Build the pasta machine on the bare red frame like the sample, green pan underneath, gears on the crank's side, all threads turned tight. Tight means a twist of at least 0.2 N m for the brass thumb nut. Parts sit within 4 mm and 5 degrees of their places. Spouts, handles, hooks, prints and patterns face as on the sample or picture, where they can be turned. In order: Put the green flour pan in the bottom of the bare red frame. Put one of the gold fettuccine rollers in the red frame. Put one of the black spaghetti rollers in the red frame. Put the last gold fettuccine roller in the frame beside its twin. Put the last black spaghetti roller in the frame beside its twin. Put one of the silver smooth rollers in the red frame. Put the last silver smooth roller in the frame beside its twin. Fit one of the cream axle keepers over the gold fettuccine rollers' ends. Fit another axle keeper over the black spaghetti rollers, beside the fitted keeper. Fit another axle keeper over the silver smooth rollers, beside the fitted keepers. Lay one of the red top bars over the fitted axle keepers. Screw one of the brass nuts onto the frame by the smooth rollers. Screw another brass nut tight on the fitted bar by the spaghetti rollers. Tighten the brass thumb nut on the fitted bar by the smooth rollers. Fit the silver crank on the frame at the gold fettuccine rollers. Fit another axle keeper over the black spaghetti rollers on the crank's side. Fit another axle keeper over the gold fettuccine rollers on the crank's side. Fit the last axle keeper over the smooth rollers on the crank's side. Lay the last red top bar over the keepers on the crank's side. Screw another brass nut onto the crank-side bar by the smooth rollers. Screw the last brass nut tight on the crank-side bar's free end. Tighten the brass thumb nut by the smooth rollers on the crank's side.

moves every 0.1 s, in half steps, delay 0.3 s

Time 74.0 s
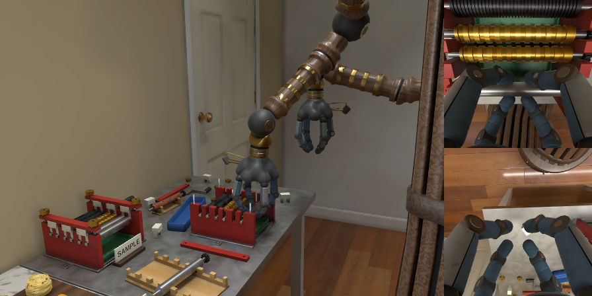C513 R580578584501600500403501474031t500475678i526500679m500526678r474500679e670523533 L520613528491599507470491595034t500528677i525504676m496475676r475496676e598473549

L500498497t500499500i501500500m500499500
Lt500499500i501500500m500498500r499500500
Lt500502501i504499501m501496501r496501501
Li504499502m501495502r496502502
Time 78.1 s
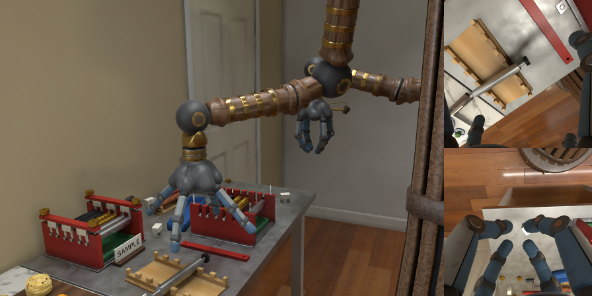C513 R580578584501600501403501474031t500475678i526500679m500526678r474500679e669524533 L476600466500600501547499588195t500610679i646500657m500390679r354500658e571514505

L489550481
L498550493500502503500
L500536500
L502518501
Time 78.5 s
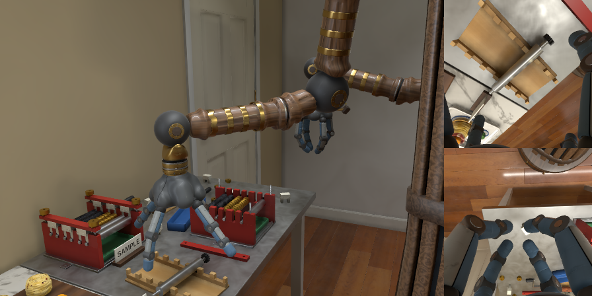C513 R580578584501600501403501474031t500475678i526500679m500526678r474500679e669524533 L469607457501600500557500582195t500610679i646500657m500390679r354500658e565519492

hold
hold
hold
hold
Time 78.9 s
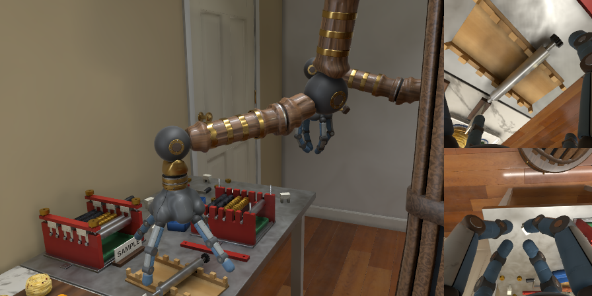C513 R580578584501600501403501474031t500475678i526500679m500526678r474500679e669524533 L469613457500600500558500582195t500610679i646500657m500390679r354500658e565519491

hold
L503498500
L504498501
hold
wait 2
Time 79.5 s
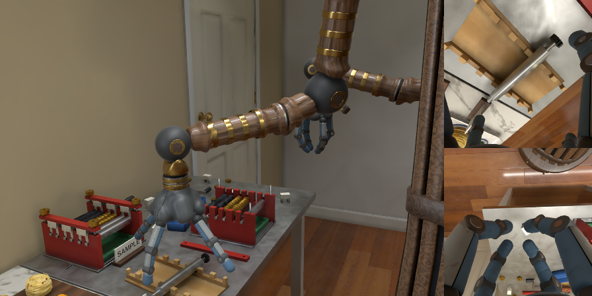C513 R580578584501600501403501474031t500475678i526500679m500526678r474500679e669524533 L469612457500600500557500582195t500610679i646500657m500390679r354500658e565519491

L503512500
L501528498
L501538498e496506479
L501540498
L503532500
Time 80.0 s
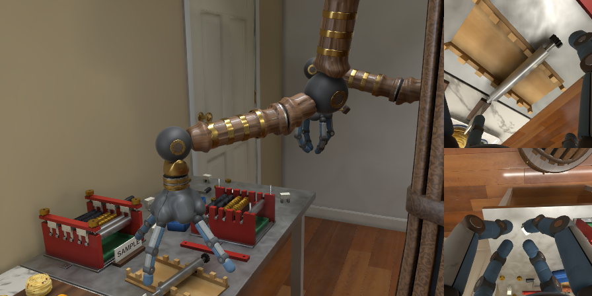C513 R580578584501600501403501474031t500475678i526500679m500526678r474500679e669524533 L469615457500600500557500582195t500610679i646500657m500390679r354500658e564520490

L503520500
L503508500
hold
hold
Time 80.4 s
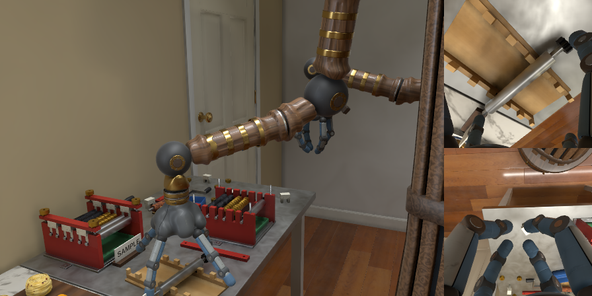C513 R580578584501600501403501474031t500475678i526500679m500526678r474500679e669524533 L469623457500600500557500582195t500610679i646500657m500390679r354500658e563520487

Lt500495502m500507502
Lt500485504i494500505m500523506r503500503
Lt500475506i493500506m500538507r507500506
Lt500471505i492500506m500543506r509500508
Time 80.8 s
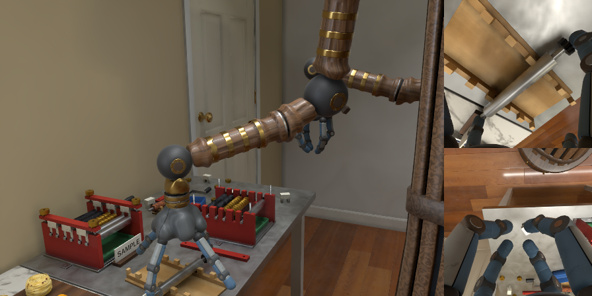C513 R580578584501600501403501474031t500475678i526500679m500526678r474500679e669524533 L469623457500600500557500582195t500610679i646500657m500390679r354500658e563520487

Li492500506r508500506
Lt500474505i492500506m500542506r508500506
L501496498t500476505i492500505m500540507r507500505
L501482498t500477505i492500505m500538507
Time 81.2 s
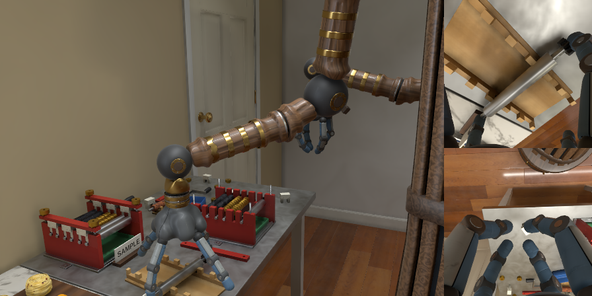C513 R580578584501600501403501474031t500475678i526500679m500526678r474500679e669524533 L469623457500600500557500582194t500606680i637500664m500392680r363500665e564520487

L503464500t500478505i492500505m500536507
L505438504i492500505r499500499
L507416508t500478505i491500505m500535507e515492530
L517410524502498501500t500476505i492500504m500538506e524486544
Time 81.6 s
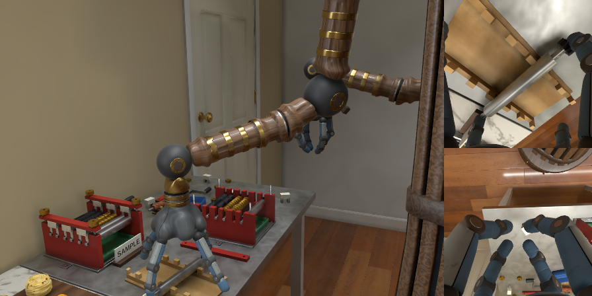C513 R580578584501600501403501474031t500475678i526500679m500526678r474500679e669524533 L469621457500600500557500582195t500607680i629500670m500392680r372500672e564520489

L531416542503496502500t500473505i494500503m500542506e532478563
L543436562502496504500i496500502m500543506e543470577
L552460576502496504500e554462580
L556480587503496505500e559458577
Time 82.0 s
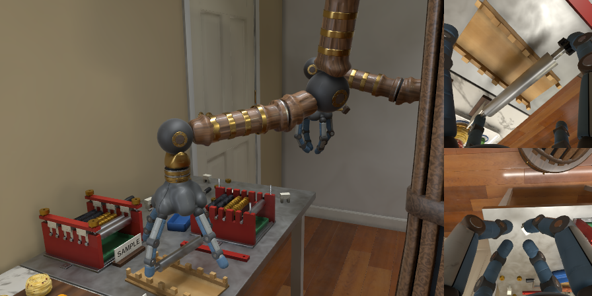C513 R580578584501600501403501474031t500475678i526500679m500526678r474500679e669524533 L471604461499600501557500582194t500607680i619500676m500393680r376500674e569517500

L558490589503496505500m500542506e562454569
L559494587503496505500e565452564
L557494586503496505500e564450558
L556494587503496505500e563448552
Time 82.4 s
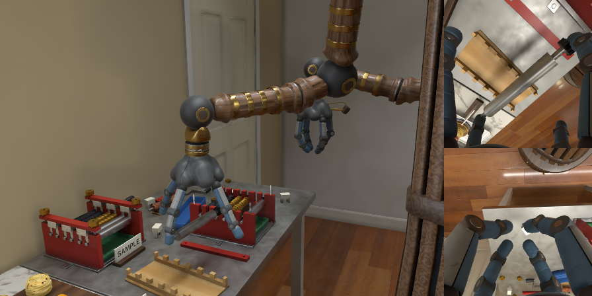C513 R580578584501600501403501474031t500475678i526500679m500526678r474500679e669524533 L482596478494600504554500584194t500607680i616500677m500393680r376500674e583507517

L556492587503496505500e564446545
L557494586503496505500e563444540
L557494586503496505500e561442535
L554494586503496505500e559442531
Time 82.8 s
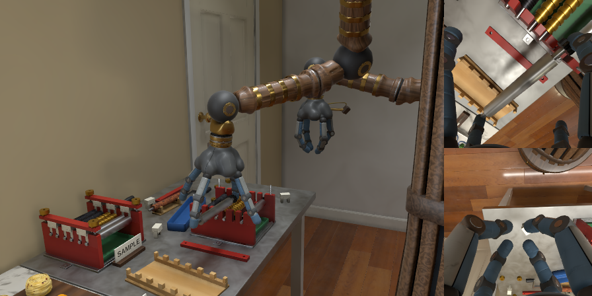C513 R580578584501600501403501474031t500475678i526500679m500526678r474500679e669524533 L494595498489599506551500586194t500607680i616500677m500393680r376500674e598496528

L554494583503496505500e556444526
L550494575503496505500t500474505m500541506e550448521
L543498562503496505500
L529512544
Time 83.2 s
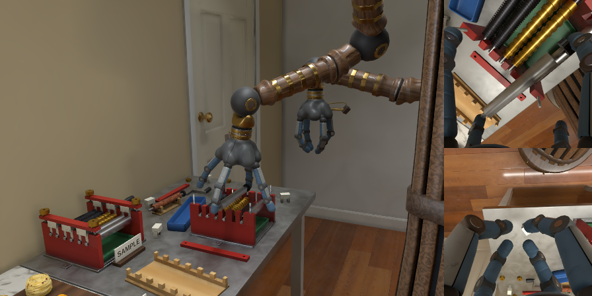C513 R580578584501600501403501474031t500475678i526500679m500526678r474500679e669524533 L506595517485599508548500588194t500607680i616500677m500393680r376500674e611483535

L517524526
L507530511503500500500
L502528501
L500516497
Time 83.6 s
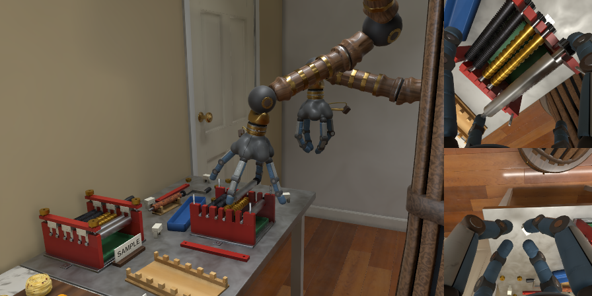C513 R580578584500600500403501474031t500475678i526500679m500526678r474500679e669524533 L514596530481598509546500589194t500607680i616500677m500393680r376500674e617477537

hold
hold
hold
hold
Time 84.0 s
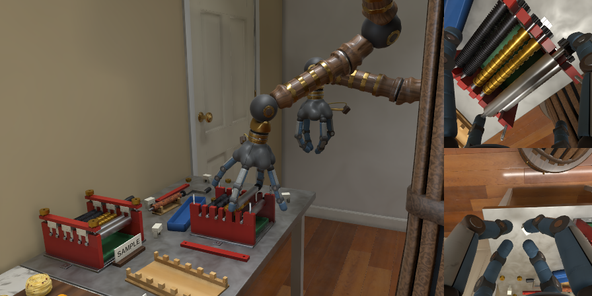C513 R580578584501600500403501474031t500475678i526500679m500526678r474500679e670524533 L515602531482598510546499589194t500607680i616500677m500393680r376500674e616479536

L500498497
L498498496
hold
L500498497
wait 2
